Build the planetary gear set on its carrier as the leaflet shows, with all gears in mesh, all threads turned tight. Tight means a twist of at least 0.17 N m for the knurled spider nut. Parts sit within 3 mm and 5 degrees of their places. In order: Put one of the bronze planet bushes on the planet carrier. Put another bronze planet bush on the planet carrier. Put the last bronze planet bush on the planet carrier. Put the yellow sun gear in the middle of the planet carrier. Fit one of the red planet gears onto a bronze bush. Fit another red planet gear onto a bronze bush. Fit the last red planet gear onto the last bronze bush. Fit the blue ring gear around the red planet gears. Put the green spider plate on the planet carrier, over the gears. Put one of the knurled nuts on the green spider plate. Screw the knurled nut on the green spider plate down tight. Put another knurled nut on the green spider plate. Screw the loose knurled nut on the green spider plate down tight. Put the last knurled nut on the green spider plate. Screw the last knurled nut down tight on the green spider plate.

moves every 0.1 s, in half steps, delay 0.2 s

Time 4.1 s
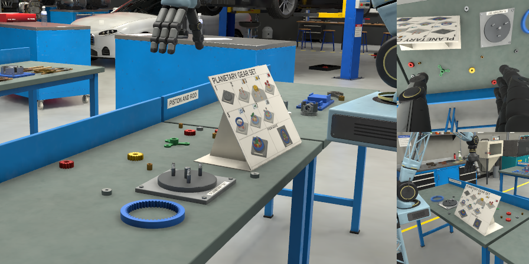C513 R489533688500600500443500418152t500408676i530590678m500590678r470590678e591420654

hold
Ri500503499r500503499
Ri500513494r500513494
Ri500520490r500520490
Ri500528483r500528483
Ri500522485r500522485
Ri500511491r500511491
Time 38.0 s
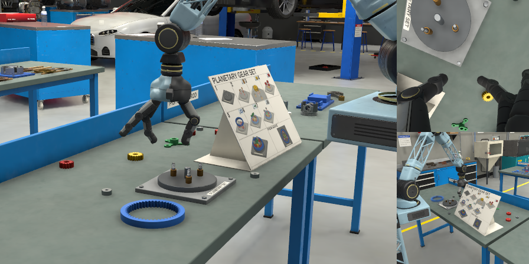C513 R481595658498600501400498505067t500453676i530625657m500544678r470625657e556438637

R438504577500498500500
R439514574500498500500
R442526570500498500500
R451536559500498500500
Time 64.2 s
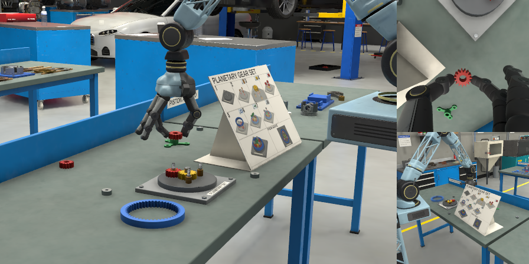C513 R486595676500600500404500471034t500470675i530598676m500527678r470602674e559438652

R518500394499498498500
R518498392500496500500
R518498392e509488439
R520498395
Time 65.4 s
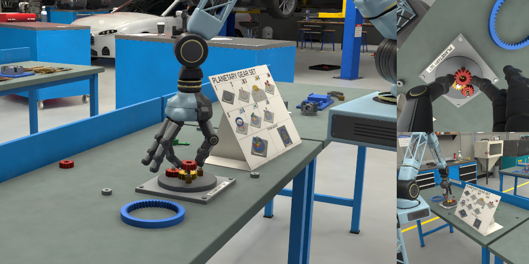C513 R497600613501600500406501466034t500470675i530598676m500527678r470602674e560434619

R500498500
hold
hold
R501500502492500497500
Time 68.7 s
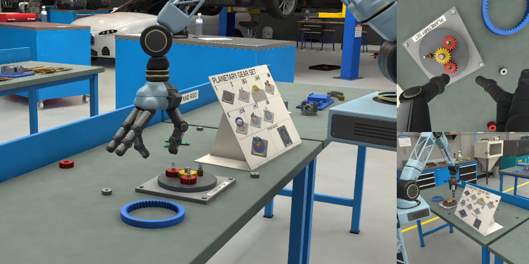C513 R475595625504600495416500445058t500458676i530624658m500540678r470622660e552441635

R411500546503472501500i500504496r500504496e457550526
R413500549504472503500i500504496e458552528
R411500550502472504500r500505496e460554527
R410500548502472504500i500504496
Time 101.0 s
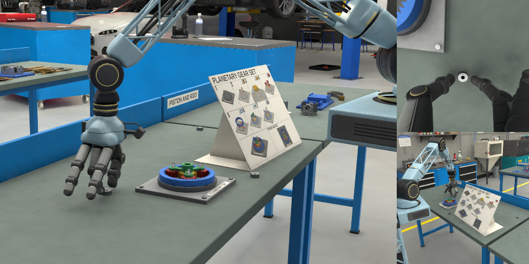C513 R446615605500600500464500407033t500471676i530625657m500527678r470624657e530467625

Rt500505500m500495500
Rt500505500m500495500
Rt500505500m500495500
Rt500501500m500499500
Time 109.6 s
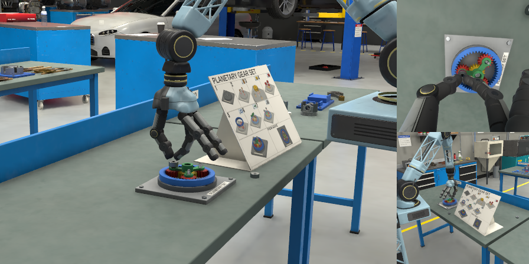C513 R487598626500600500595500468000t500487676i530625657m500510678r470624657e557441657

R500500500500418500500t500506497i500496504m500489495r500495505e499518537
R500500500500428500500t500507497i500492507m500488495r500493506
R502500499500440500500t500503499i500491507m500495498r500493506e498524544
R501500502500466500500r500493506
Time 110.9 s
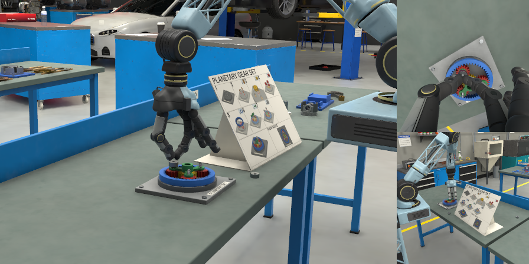C513 R487598626500600500584500554000t500488676i530611668m500508678r470612667e557448673

R500514500500578500500t500504498i500501500m500495499r500505496
R500514500500594500500t500507497i500497502m500491497r500503498
R500512500500598500500t500508497i500492505m500490497r500499500
R498512501500600500500r500498502
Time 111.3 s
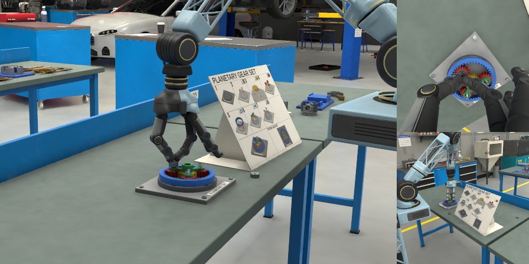C513 R488600626500600500597500526000t500487676i530610668m500507676r470612667e556449673

R498512501500602500500i500492505r500496502
R498512501500604500500t500509497i500493504m500489497r500493505
R498512501500604500500i500494503r500492505
R499512503500604500500
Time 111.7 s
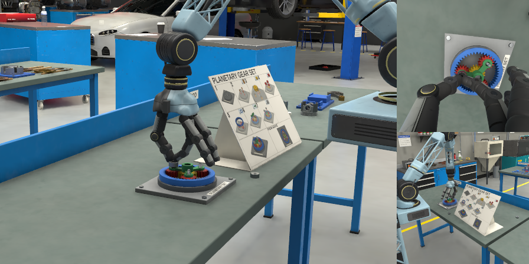C513 R487600626500600500589500454000t500487676i530603673m500507676r470611668e556444662

R499512503500604500500i500497501r500499500
R499512503500606500500i500497501r500499500
R499512503500608500500r500498501
R499514503500608500500r500495502e493496438
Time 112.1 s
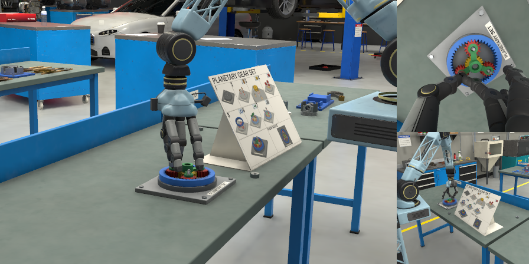C513 R487600626500600500532500405000t500487676i530597676m500506677r470603673e556441651

R500514504500608500500m500490496
R500512504500608500500r500496502
R500512504500610500500r500495502
R502512504502610499500
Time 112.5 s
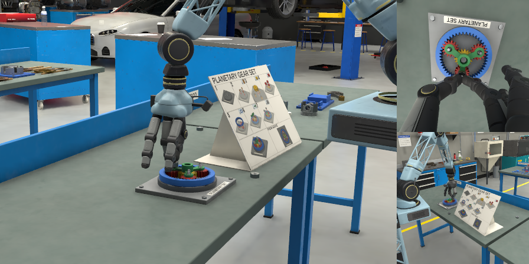C513 R486600626500600499454499411000t500487676i530594676m500506677r470599674e556438639

R502512504502608499500r500497501
R502512504500608500500
R502512504500608500500
R502512504500608500500
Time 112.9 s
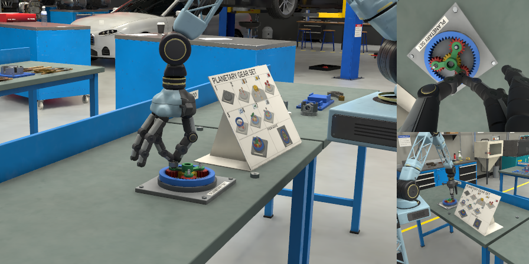C513 R486600626500600500404500472000t500488676i530594676m500506677r470594676e556438628

R504512503500608500500
R504512503500608500500
R504512503502608499500
R504512503502610499500e494516436
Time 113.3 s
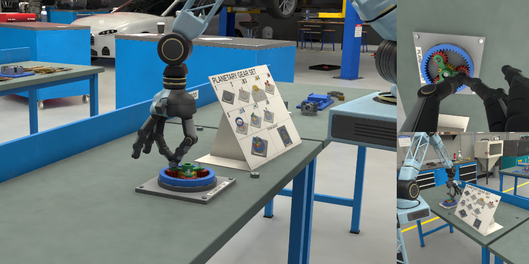C513 R487600627500600499413500549000t500488676i530594676m500506677r470594676e556438619

R504512503500610500500e495518437
R503512501500608500500
R504512500500606500500
R504512500502604499500
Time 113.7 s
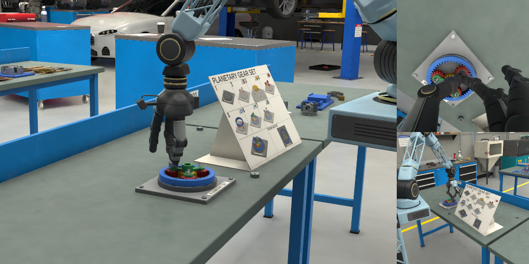C513 R487600627500600500476500597000t500487676i530594676m500506677r470594676e556440607

R503512501501604497500
R503512501499604498500
R503506501500584500500
R503494501502544499500
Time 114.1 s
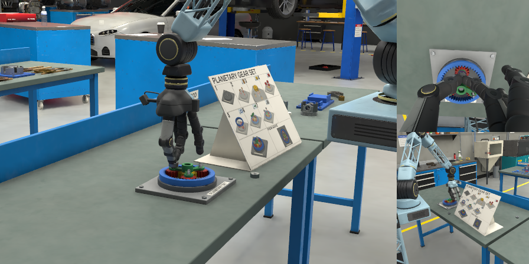C513 R487600627500600500551500586000t500487676i530594676m500506676r470594676e556443595

R504486503
R502486504
hold
hold
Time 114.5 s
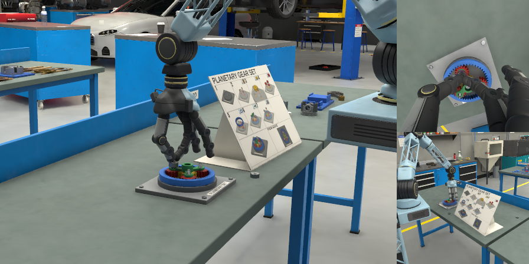C513 R488599627500600500580500560000t500488676i530594676m500506677r470594676e557444589

hold
R500500500500458500500
R497500499500416500500
R496500500500398500500t500505498i500496501m500495498r500497501
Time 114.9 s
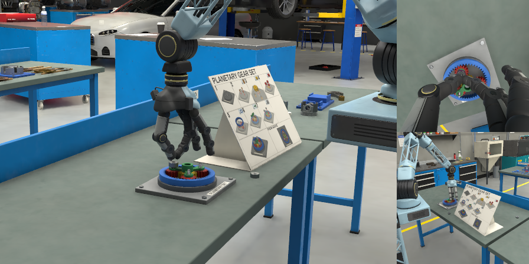C513 R488598627500600500580500561000t500488676i530594676m500507677r470594676e558444589

R498500501500398500500t500503499i500504498m500497499r500504498
R498498501498398501500t500502499i500510495m500498499r500510495e500484547
R498498501500398500500i500513494r500513494
R498500501500398500500i500511495r500510495
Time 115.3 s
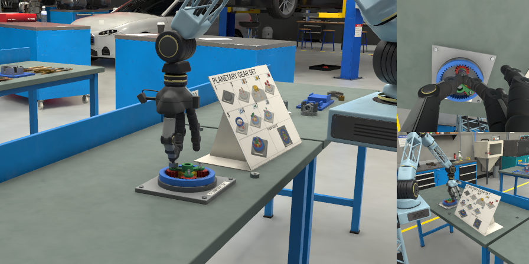C513 R487598627500600500522499597000t500488676i530593677m500507678r470593676e557441599

R498500501500396500500i500507496r500507496
R499500503500394500500i500504497
R500500500500394500500r500503498
R499500498500394500500i500502499
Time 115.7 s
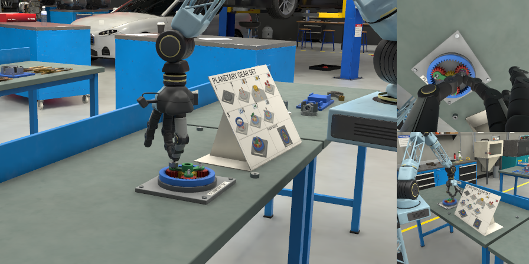C513 R487598627500600500447500585000t500488676i530607670m500508678r470607670e557438609

R499500498499394498500
R500500500499394498500
R499500498500394500500
R501500497500396500500
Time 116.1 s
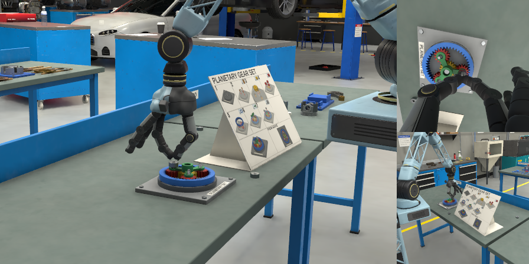C513 R487598627500600501402500521000t500488676i530610668m500508678r470609668e557437620

R502500499500396500500
R502500499499394498500
R502500499499394498500
R502500499500394500500
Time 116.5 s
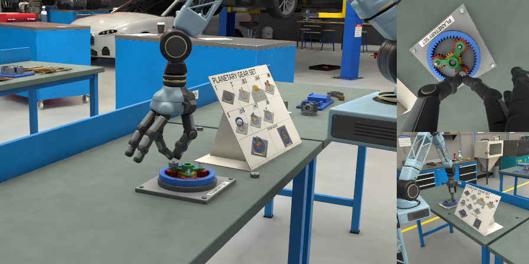C513 R486598626500600501417500444000t500488676i530610668m500508678r470609668e557437631

R502500499500394500500e501506545
R502500499500396500500
R500500500500398500500
R503500501500398500500t500502499
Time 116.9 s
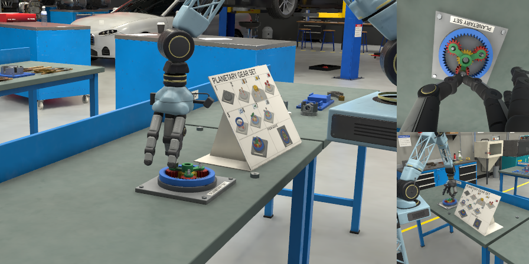C513 R487598626500600500483500402000t500488676i530610668m500508678r470609668e557438642

R503500501499398498500
R503500501500400500500m500498499
R501502502500400500500
R501502502500398500500
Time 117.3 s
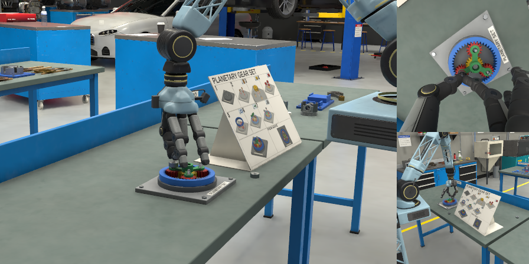C513 R487598626500600500557500418000t500488676i530610668m500508678r470609668e557440653

R501500502500400500500
R501500502500402500500m500497499e499520546
R500500500500404500500
R500500500500404500500
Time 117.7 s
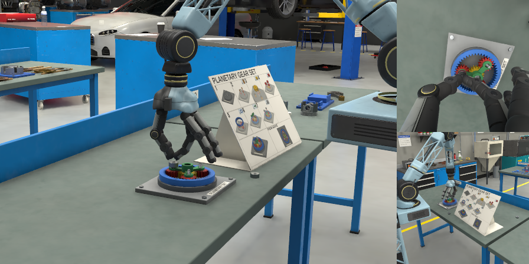C513 R487598626500600500598500480000t500488676i530610668m500508678r470609668e557444665

R501504502500416500500
R501518502500452500500e488534542
R500526500500496500500e483532529
R500518500500546500500e490506494
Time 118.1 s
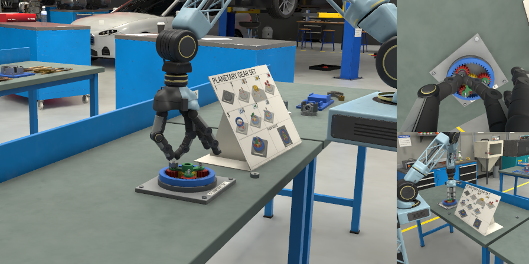C513 R488598626500600500588500547000t500488676i530610668m500508678r470609668e557449674

R499514498500582500500t500504498i500501499m500495499r500502499
R499514498500596500500t500507497i500497502m500491497r500497502
R499514498498600501500t500508497i500494504m500490497r500492505
R497514499498600501500i500492505m500489497
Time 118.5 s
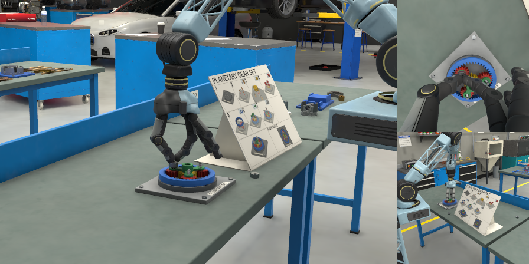C513 R488600626500600500597500525000t500487676i530610668m500508676r470610668e555450675

R497512499500600500500i500493504r500492504
R497512499500602500500i500495503r500494503
R497514499500602500500t500509497i500495502r500494503
R498514501500604500500i500496502r500495502
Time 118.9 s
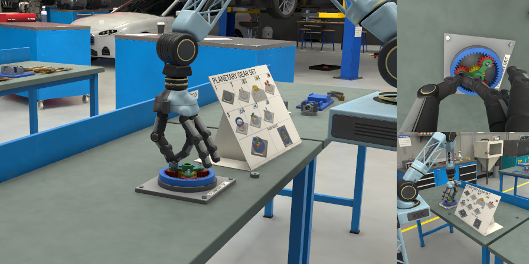C513 R488600626500600500589500454000t500487676i530603673m500507676r470602673e555445664

R496512502500606500500i500497501
R496514502500606500500i500496501m500489496
R499514503500606500500
R499514503500606500500i500498501
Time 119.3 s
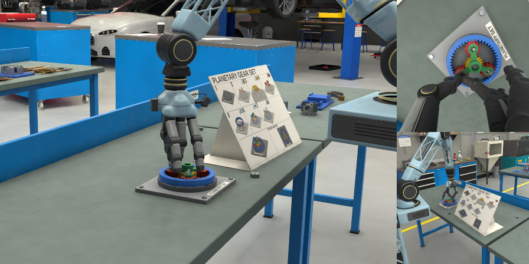C513 R487600626500600500532500405000t500487676i530598675m500507676r470595676e555441653

R499512503500608500500
R499512503500610500500
R502512504500610500500r500499501
R502512504500610500500
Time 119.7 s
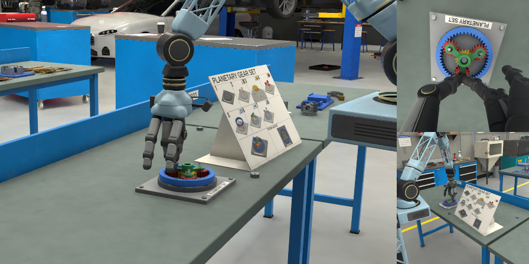C513 R486600626500600500456500410000t500488676i530595676m500507676r470595676e555439642

R502512504500610500500e496500439
R502512504500610500500
R503512501501610502500
R503512501501610502500
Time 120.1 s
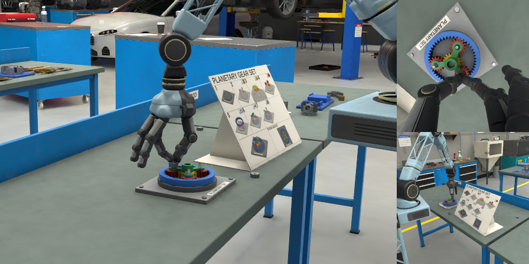C513 R486600626500600500405500469000t500488676i530595676m500507676r470594677e555438631

R503512501500610500500
R503512501500610500500
R503512501500610500500
R503512501500610500500
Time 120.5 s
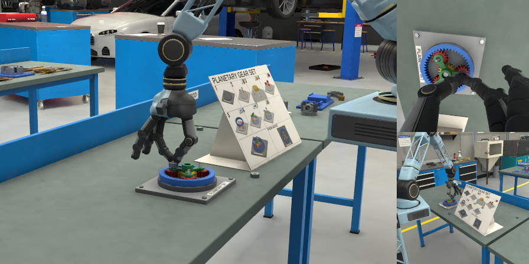C513 R487600627500600500412500547000t500488676i530595676m500507676r470594677e556438620

R502512499500610500500
R502512499500608500500
R502512499502608499500
R501512497502606499500
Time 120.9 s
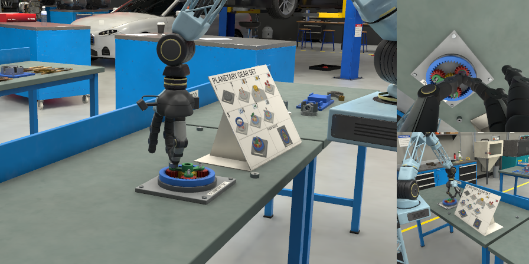C513 R487600627500600500473500596000t500488676i530595676m500507676r470594677e556439609

R501512497500604500500
R501514497500604500500
R501508497500590500500
R499494498500550500500
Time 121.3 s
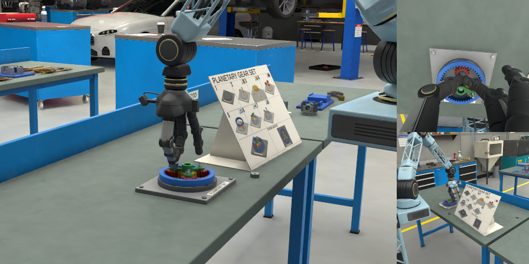C513 R487600627500600500549500587000t500488676i530595676m500507676r470594677e556442598

R500486500500516500500
R501486502
hold
hold
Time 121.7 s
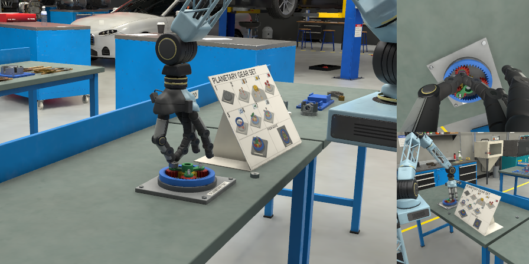C513 R487599627500600500579500561000t500488676i530595676m500507677r470594677e557444592

hold
R498498501500458500500e498496514
R498498501500416500500
R499500503500398500500t500505498i500496501m500494498r500497501
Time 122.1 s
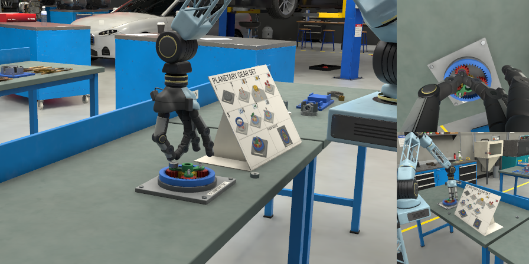C513 R488598627500600500580500561000t500488676i530595676m500507677r470594677e557443592

R499500503500398500500t500502498i500504498m500497499r500504498
R498498501500398500500i500510495m500497499r500510495
R498500501500398500500i500513494m500497499r500513494
R498500501500398500500t500503499i500510495r500511494
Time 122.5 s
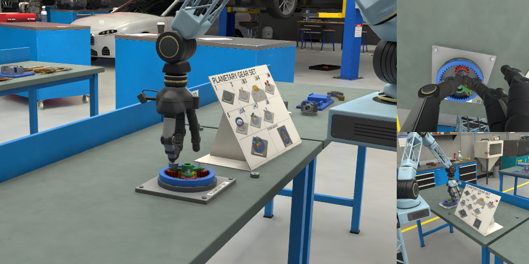C513 R487598627500600500522500597000t500488676i530593677m500507677r470593677e557440601

R498500501500396500500i500507496r500507496
R498500501500396500500t500503499r500504497
R498500501500394500500i500503498m500498499
R499500498499394498500r500502499
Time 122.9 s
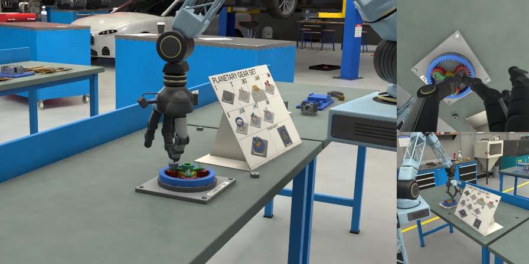C513 R487598627500600501447499585000t500487676i530607670m500507677r470607670e557438612

R499498498499394498500
R500500500500394500500
R502500499500394500500
R502500499500394500500
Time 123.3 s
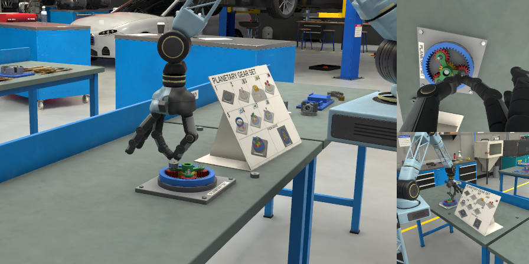C513 R486598627500600500402500521000t500487676i530609668m500507677r470611668e557437623

R499500498499394498500
R501500497499396498500e498504544
R502500499500396500500
R504500498500394500500
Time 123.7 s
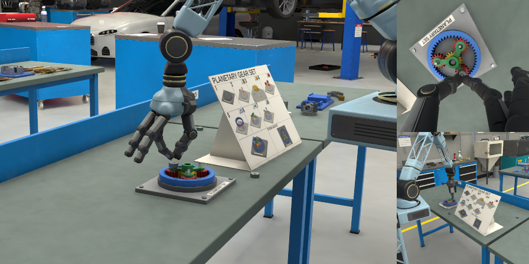C513 R486598626500600500417500444000t500487676i530610668m500507677r470611668e557437634

R503500501500394500500
R500502500500396500500
R502502499500398500500
R502500499499398498500
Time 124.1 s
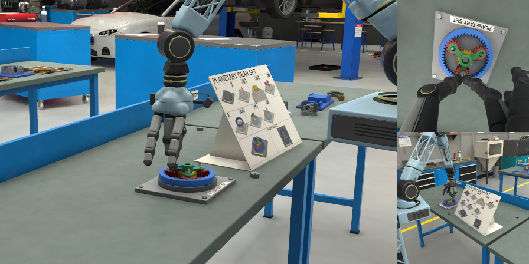C513 R487598626500600500482500402000t500487676i530610668m500507677r470610668e557438644

R503498501499398498500
R501500502500400500500
R503502501500402500500
R503500501500402500500
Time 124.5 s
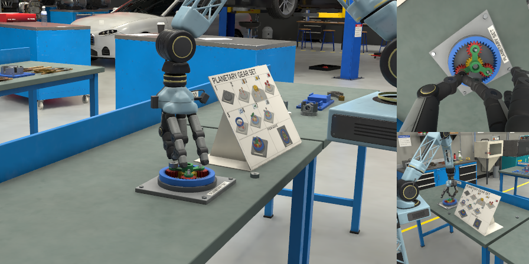C513 R487598626500600500557500418000t500487676i530610668m500507677r470610668e557441655

R501500502500404500500
R501500502500404500500
R501502502500404500500
R499500503500406500500
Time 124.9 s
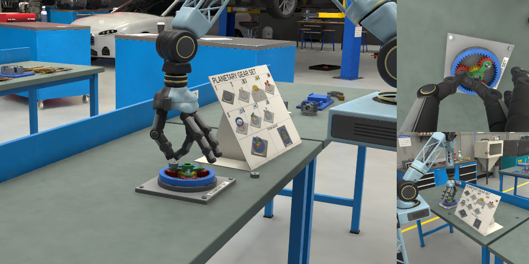C513 R487598626500600500597500477000t500487676i530610668m500507677r470610668e557445666

R501502502500412500500
R501514502500446500500e491532539
R500526500500488500500e485532528
R499520498500538500500e488510499
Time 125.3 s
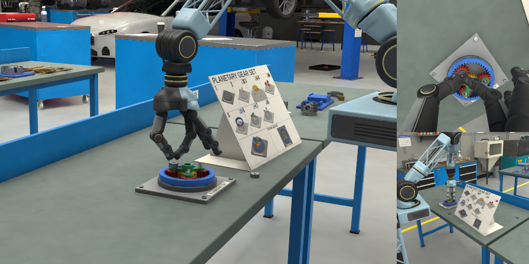C513 R487598626500600500589500546000t500487676i530610668m500507677r470610668e556451677

R499514498500576500500t500504498i500502499m500496499r500501499e494488467
R499512498500594500500t500507497i500498501m500491497r500499501e496478453
R499512498498596501500t500508497i500493504m500489497r500495503e497476450
R499512498498596501500i500492505r500493504
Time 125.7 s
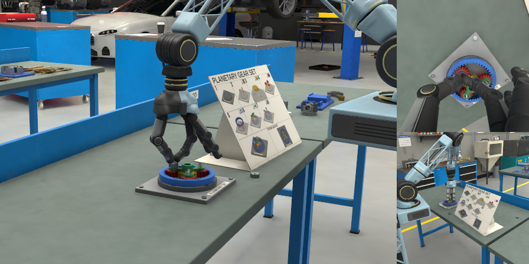C513 R488600626500600500596500528000t500487676i530610668m500508676r470610668e555452677

R499512498500598500500i500492505
R497512499500600500500t500509497i500492504r500494503
R497512499500602500500r500493504
R496512500500604500500i500496502r500493503
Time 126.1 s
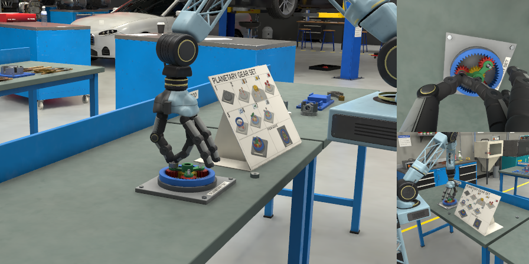C513 R488600626500600500591500459000t500487676i530603672m500507676r470605672e555447667

R496512500500604500500i500497501r500494503
R496512502500604500500m500489497
R496512502500606500500r500498501
R496512502498608501500
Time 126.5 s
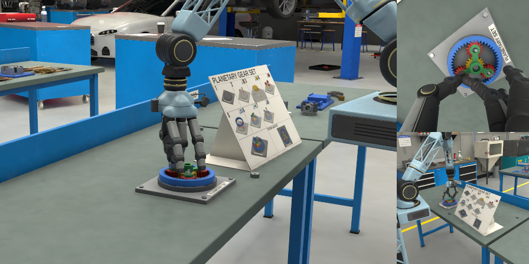C513 R487600626500600500538500407000t500487676i530597675m500506676r470597675e555442656

R497512504498608501500
R499512503500608500500
R499512503500610500500
R499512503501610502500
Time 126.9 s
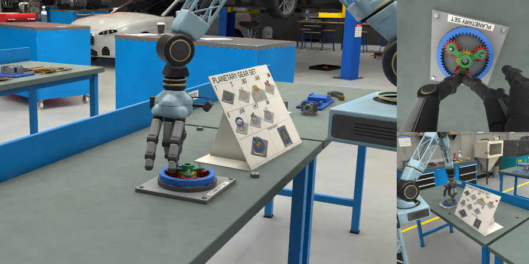C513 R487600626500600499461499408000t500487676i530595676m500506677r470595676e555440645

R500512504500610500500
R500512504500610500500m500490496
R502512504500610500500
R502512504502610499500
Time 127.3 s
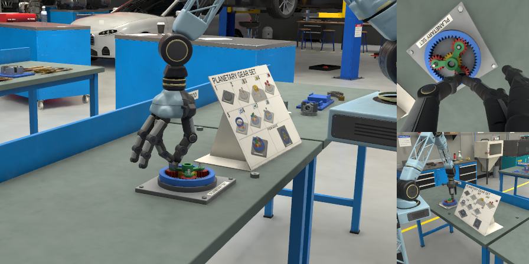C513 R486600626500600499407500464000t500487676i530595676m500506677r470595676e555438634

R501512502502610499500
R503512501500608500500
R503512501501608502500
R503512501500610500500
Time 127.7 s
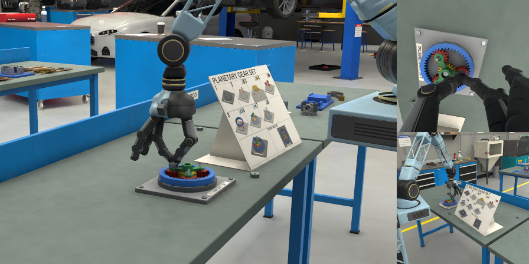C513 R486601627501600500409501542000t500487676i530595676m500506676r470595676e555438623

R503512501502610499500
R502512499502610499500e495516433
R502512499500608500500e496518435
R502512499500606500500e496518439
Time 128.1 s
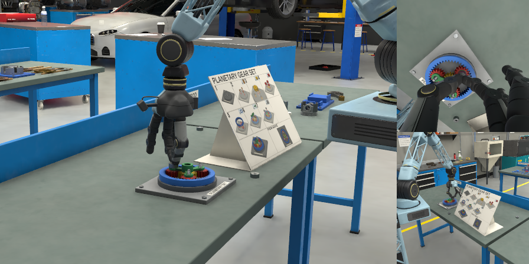C513 R487601627500600499468501595000t500487676i530595676m500506676r470595676e555439613

R502512499502606499500e495520442
R501512497502606499500e495522442
R501512497500598500500
R499512498500562500500
